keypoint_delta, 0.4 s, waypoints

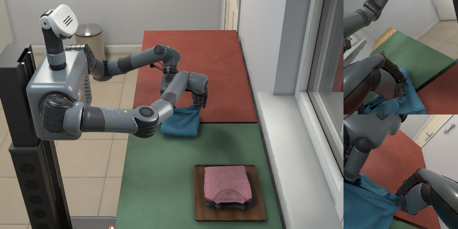R 98 1141 1670, 1 100 5, 18 -5 98, 0, tips 17 42 121, 24 56 125, 6 55 124, -13 50 121. L -44 1139 1679, -1 98 -17, 6 17 98, 0, tips 17 -44 121, 24 -57 125, 6 -56 123, -13 -51 121. Base. Camera 1224, -1 58 81, 100 1 0

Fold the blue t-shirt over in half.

R509519514500501498501501498t503520491i499483493m500495498r500500500 L495520512502499500505499500t503482492i499515494m500505498r500499500 B500500500
